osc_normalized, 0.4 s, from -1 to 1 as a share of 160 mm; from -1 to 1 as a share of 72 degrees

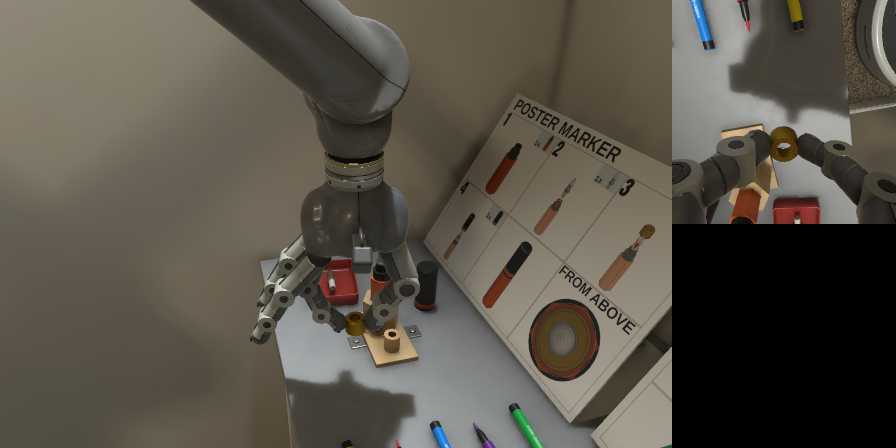R 633 -37 116, 0 0 -100, -94 35 0, 18, tips 0 -22 175, 30 107 170, 0 19 178, -30 108 169. Camera 453 -491 519, 29 82 -50, 94 -34 -2

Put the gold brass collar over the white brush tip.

[0.257, 0.301, 0.393, 0.001, 0.000, 0.063, 0.96, 0.000, 0.000, 0.000, 0.000, -0.045, 0.022, 0.000, 0.007, 0.007, 0.000, -0.044, 0.021]
